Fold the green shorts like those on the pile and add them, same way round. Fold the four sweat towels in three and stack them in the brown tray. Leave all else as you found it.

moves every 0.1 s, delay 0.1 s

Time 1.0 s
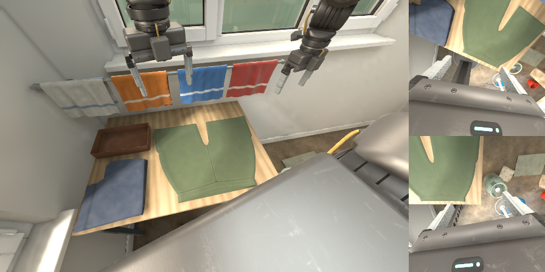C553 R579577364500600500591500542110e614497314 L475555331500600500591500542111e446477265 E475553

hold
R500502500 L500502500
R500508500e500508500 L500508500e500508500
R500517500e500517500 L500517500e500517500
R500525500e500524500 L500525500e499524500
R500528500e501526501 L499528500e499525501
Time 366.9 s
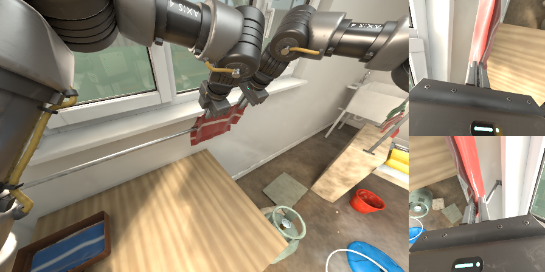C539 R536568381481586547457450575008e592509307 L501568362481586547543550425003e462493302 E503539

R499486465502500502500 L498486465e499477473
R498490466 L498490465501500501500e499479474
R499492465 L498491464501499501500
R499492464500500500500 L499492463
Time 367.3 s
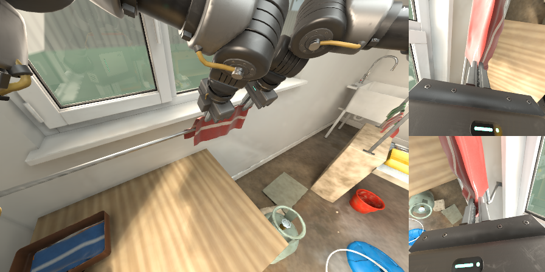C539 R535562368479584550458447573008e600505301 L501562348480584550542553426003e461484292 E503539

R498493464 L498493464
R498494465 L498494465
R498495465500499500500 L498495466
R498496466 L498496467500500501500e497489483
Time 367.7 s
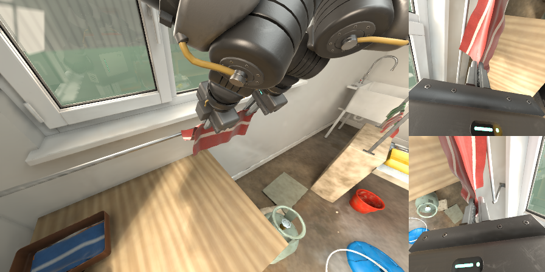C539 R535560354479584550458446573008e605501296 L500560334479584550542554427003e459479286 E503539

R498497467500500500500 L498497467e498490482
R498498469e503489487 L498498468e498491484
R498498472 L498498472500500500500
R498499483 L498499483
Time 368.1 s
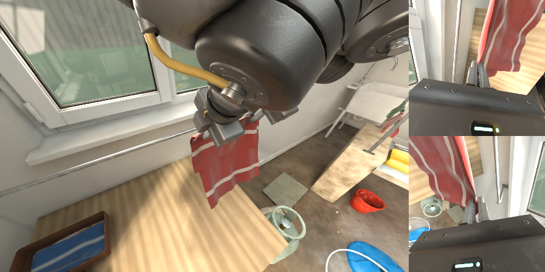C539 R534559341479584550458446573008e607498291 L499558321479584550542555427003e458475279 E503539

R499500493500500500500
hold
hold
hold
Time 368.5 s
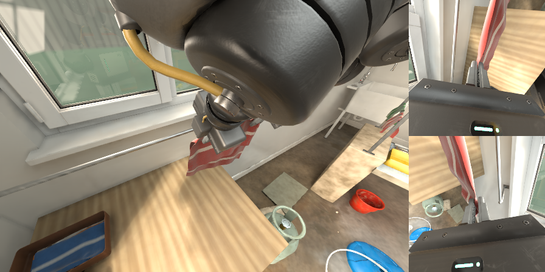C539 R534558338479584550458446573008e608496289 L499558318479584550542554427003e457474277 E503539

hold
L499500498501500500500
R498499499 L499500498
hold
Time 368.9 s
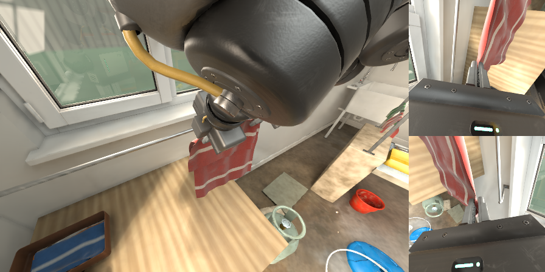C539 R534558338479584551458446573008e608496289 L499559318479584551542555427003e457474278 E503539

hold
hold
R500500499
hold
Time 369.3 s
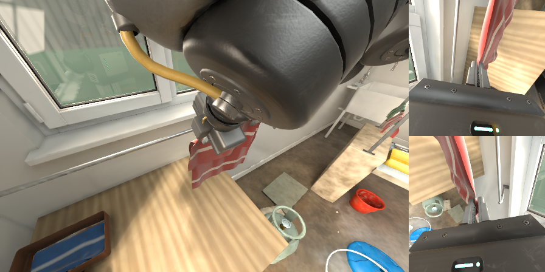C539 R534558338479584550458446573008e607496289 L499559318479583551542555427003e457474277 E503539

hold
hold
hold
hold
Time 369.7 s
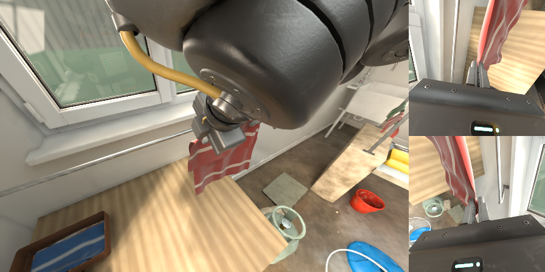C539 R534558338479584550458446573008e607496289 L499558318479583551542555427003e457474277 E503539

hold
hold
hold
hold
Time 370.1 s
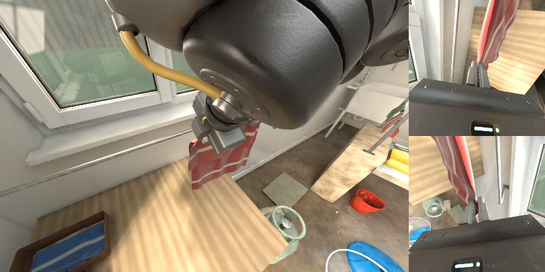C539 R534558338479584550458446573008e607496289 L499558318479583551542555427003e457474277 E503539

hold
hold
hold
B500500502
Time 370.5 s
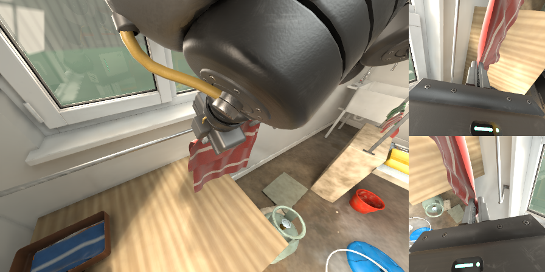C539 R534558338479584550458446573008e607496289 L499559318479583551542555427003e457474277 E503539

B499500508
B498500517
B496500528
R498499500 B495500538
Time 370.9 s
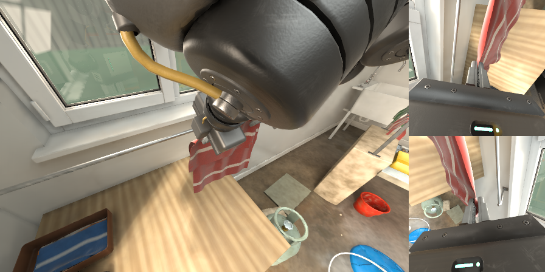C539 R534558338479584550458446573008e607496288 L499559318478583551542555427003e458474278 E503539

B494500547
L498499499 B494500556
R498500500 B493500563
R499500500500499500500 L499500500 B491499569
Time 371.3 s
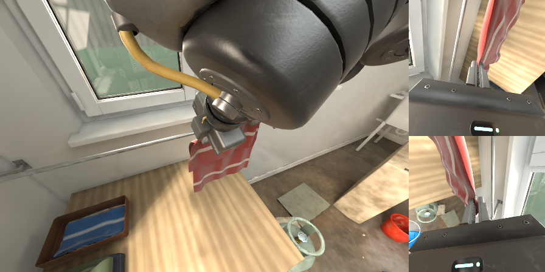C539 R533558338479584550458446573008e609496287 L499558318479583551542555427003e459474278 E503539

R499500500 L499500500 B490499575
B490499579
B490499582
R499500500 B490499584
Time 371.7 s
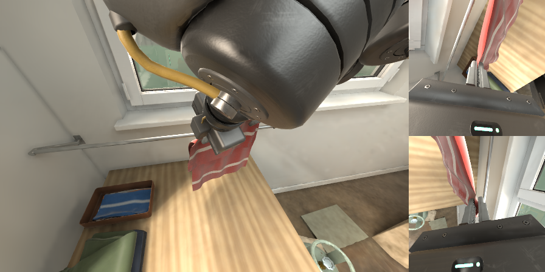C539 R533558338479584550458446573008e609496286 L499558318479583551542555427003e459474279 E503539

B489499587
B489499586
B489499586
B490499582
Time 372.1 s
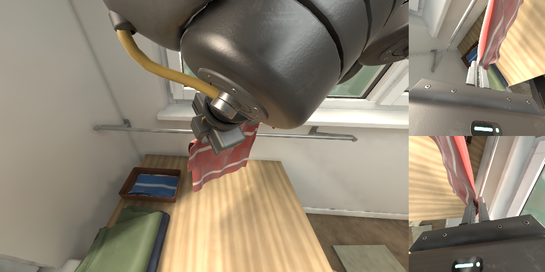C539 R533558338479584550458446573008e609496286 L499558318479584551542555427003e459474279 E503539

B491499578
B491499573
B492499567
B492499560
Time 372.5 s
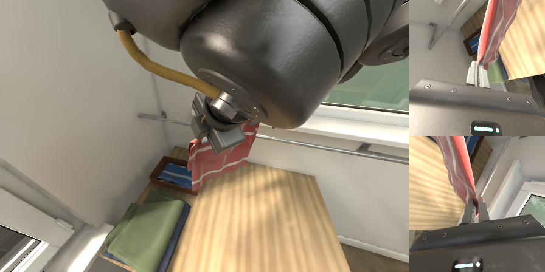C539 R533558338479584550458446573008e609496287 L499558318479583551542555427003e459474279 E503539

B494499551
R501500499 B495500543
L501500500 B496500533
R502500500 B497500525
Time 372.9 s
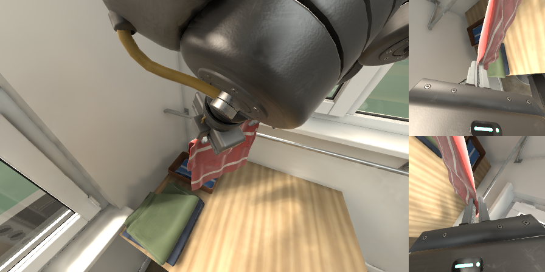C539 R533558338479584550458446572008e608496288 L499558318479583551542555427003e458474278 E503539

B498500515
R502499499 L502500500
hold
hold
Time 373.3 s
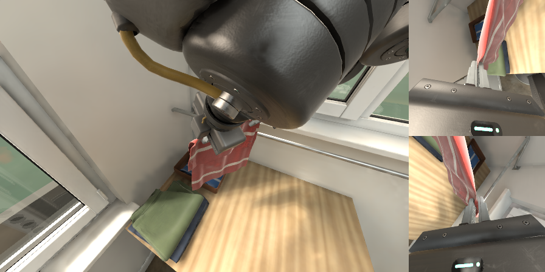C539 R534558338479584550458446573008e608496289 L499558318479583551542555427003e458474277 E503539

R500500500500501500500
hold
R499500500
hold
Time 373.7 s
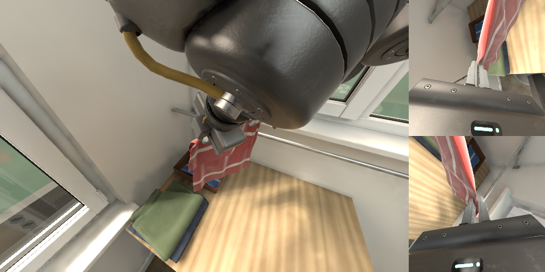C539 R534558338479584550458446573008e607496289 L499559318479583551542555427003e457474277 E503539

hold
hold
hold
hold
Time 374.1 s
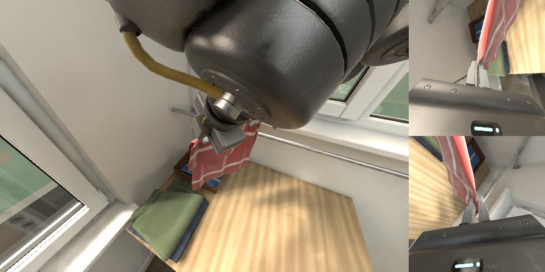C539 R534558338479584550458446573008e607496289 L499558318479583551542555427003e457474277 E503539

hold
R498503502499504500500 L496503507499503501500
R497506505497507500500 L492506515497507501500
R495509508496510501500e483494505 L489509521496509502500
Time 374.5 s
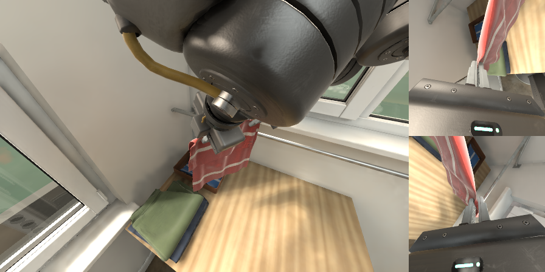C539 R533559338480584550461446575008e606496290 L498559320479584551539555426003e457474278 E503539

R494510510496510501500e482491502 L487509524496510502500
R494510509496511501500e480492504 L487510524496510502500
R495510508496511500500 L488510523496511502500
R494511508496512501500 L488511524496511502500
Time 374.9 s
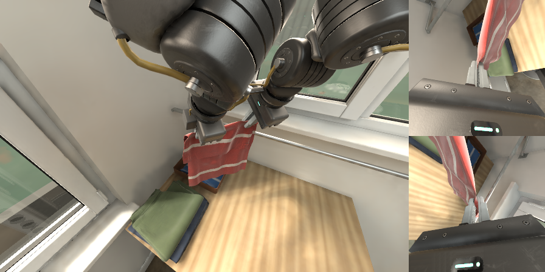C539 R532563341487587548472451582008e600494291 L494563328483586548528551418003e451477285 E503539

R492512509496512501500 L488512525495512502500
R491513509495513501500 L487513527495512502500
R489514510495513500500 L486513528495512502500
R488515509495513500500e472500509 L486514528495512503500e483512517
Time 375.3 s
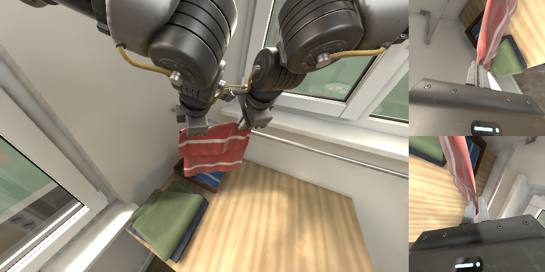C539 R528568345493590544487456589008e591494296 L489568339488589544512546412003e443481293 E503539

R487515509496512501500e471497506 L485514528496512503500e484512516
R487515509496513501500e471500507 L486516528496512503500e485513516
R486516510495513501500e472506512 L486517528495512502500e485515517
R485518510495513501500e472510514 L486518529495512502500
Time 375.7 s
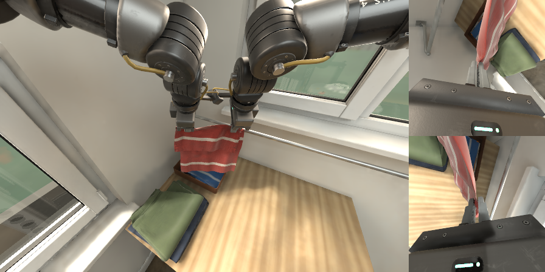C539 R523574349500592539504461592008e580494300 L484574350492591540496540408003e436486301 E503539

R485519511495513501500 L486518529495513502500
R485519511496512501500 L487519528496512503500
R485519510496511501500 L488519527496511502500
R485520510496510501500 L489520526496510502500
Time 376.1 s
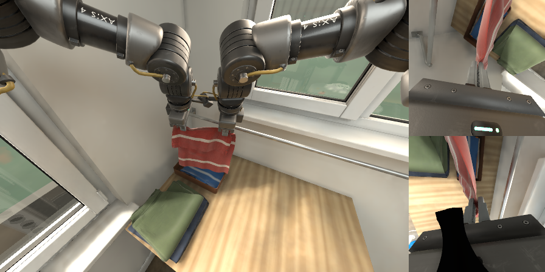C539 R518581353505595532520468593008e570499305 L478581361495594535480533408003e432492307 E503539

R485520510496510501500 L489520526496510502500e494522518
R485522510496510501500 L490521524497510502500e495524519
R486522509497510500500 L490522523497509502500e496524517
R488523508497509500500 L492523520497508502500e498524516
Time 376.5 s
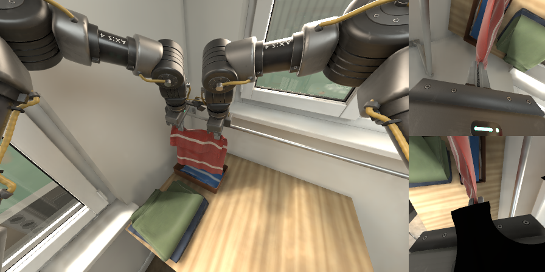C539 R512590357507596525533474591008e560506310 L474589371497595530467528410003e429500314 E503539

R490523506497508500500 L494523517497508502500e499525516
R492524506498507501500 L496524514498507501500e499523515
R493525505498506501500 L497525512498506501500e501521512
R494525504498505501500 L497525511498505501500e501522512
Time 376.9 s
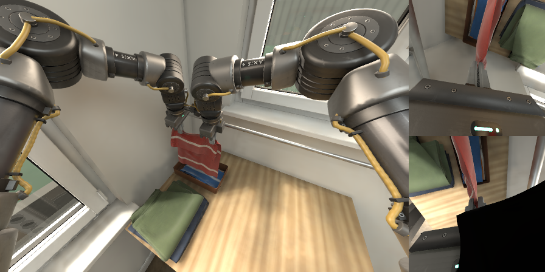C539 R508599360509597521543477587008e552513314 L472599378498596527457523413003e429510320 E503539

R495523503499505500500 L498523509498504501500e500524512
R497514503500503500500 L499515505499503501500
R498507501
hold
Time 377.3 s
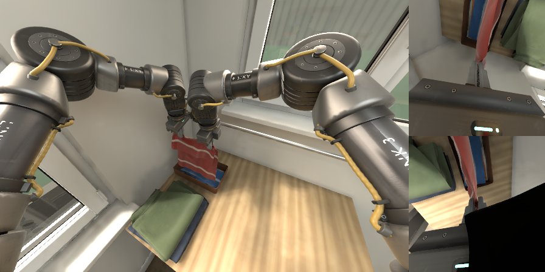C539 R506607361510598518548479585008e548520316 L471607381498597524452521414003e429518324 E503539

R501499498
hold
hold
L500500501
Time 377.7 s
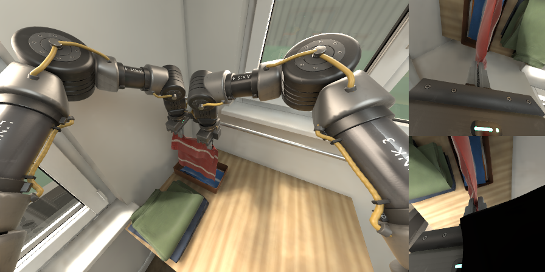C539 R506606361510598519547479585008e548520317 L471606381498597525452521415003e429518325 E503539

R500500502 L500501502
hold
hold
L500499500
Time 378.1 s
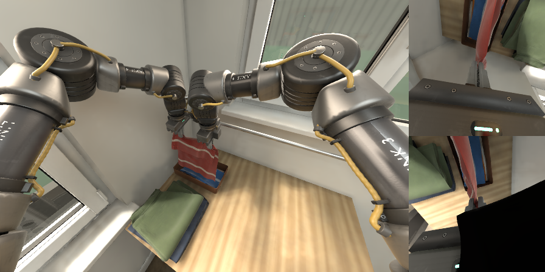C539 R506607362510598519548479585008e548520317 L471607381498597525452521415003e430518325 E503539

hold
hold
hold
hold
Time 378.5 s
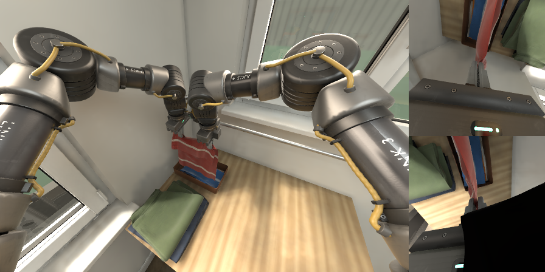C539 R506607362510598519547479585008e548520317 L471607381498597525452521415003e430518325 E503539

hold
hold
hold
hold
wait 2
